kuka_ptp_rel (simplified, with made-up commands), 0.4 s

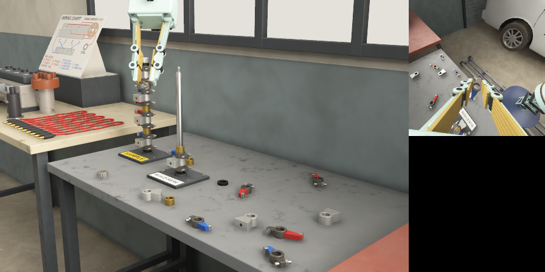R joints 29 33 116 -42 53 -35, 464 -453 1048, -44 -37 -82, -63 78 -1, 28. Torso joints 162. Camera -299 -1497 1227, 66 71 -26, 73 -68 -1

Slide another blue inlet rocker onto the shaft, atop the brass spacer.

PTP_REL {A1 -4.91, A2 -6.12, A3 7.13, A4 -9.93, A5 -7.13, A6 -7.28}
GRIP(18.7)
